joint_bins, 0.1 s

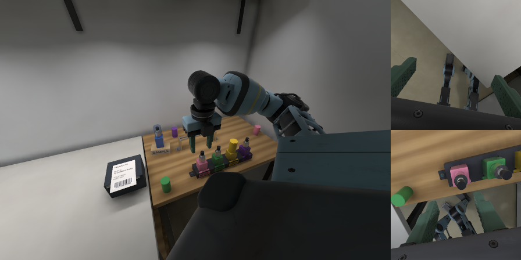R joints 94 82 -42 133 101 -108 85, 352 -374 154, 1 -1 -100, -56 -83 0, 52. L joints 151 34 -90 105 118 -99 73, 442 134 272, 0 0 -100, 0 -100 0, 110. Torso joints 342. Head -57 34. Camera 183 -74 460, 45 -69 -57, -84 -54 0

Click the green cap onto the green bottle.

142 112 110 125 123 128 140 121 128 128 128 128 128 128 128 255 128 128 128
